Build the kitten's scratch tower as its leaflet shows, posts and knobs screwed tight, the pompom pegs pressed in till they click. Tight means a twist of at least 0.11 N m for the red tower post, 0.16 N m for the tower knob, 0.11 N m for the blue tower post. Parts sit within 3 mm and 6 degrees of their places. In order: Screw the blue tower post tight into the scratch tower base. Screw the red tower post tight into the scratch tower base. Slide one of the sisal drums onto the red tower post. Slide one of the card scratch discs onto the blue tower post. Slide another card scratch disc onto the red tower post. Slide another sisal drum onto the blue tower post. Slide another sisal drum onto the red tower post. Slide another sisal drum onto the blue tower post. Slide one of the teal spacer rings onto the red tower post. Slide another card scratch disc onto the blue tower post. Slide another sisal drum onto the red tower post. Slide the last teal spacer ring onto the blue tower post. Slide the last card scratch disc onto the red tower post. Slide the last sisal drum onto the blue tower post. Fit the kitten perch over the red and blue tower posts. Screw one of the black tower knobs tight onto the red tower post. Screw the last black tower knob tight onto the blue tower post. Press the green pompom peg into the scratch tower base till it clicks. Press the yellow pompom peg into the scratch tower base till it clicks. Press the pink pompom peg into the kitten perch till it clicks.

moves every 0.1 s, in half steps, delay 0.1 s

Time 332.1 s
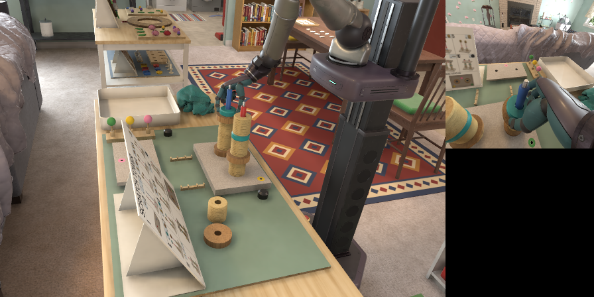C530 R514642552489588454403500524035t515512624i515579625m507545563r490543556l478542551e551529519

R501498502500502500500t501507500i501493500
Rt499500500i500499500
Rt500498500i500502500
R502494501t500496500i500504500
R502470501t500492500i500509500m500499503r500499502l500499502
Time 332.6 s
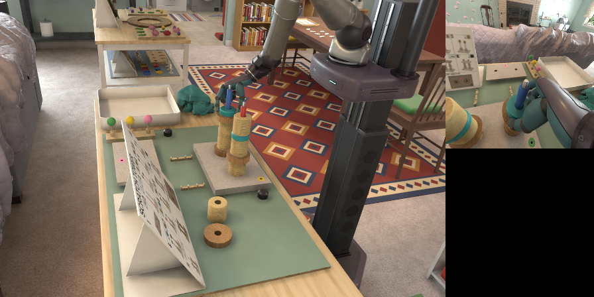C530 R514642552488588455403500525038t515509624i515581626m507545563r490543556l478542551e551528519

R501440502t500498500i500504500m500499505l500499504e541438509
R501402502t500489500i500512500m500499507r500498506l500499503e571400521
R501378502t500489500i500512500m500500506r500499504l501499505e598374535
R501364498m500500506e625358552
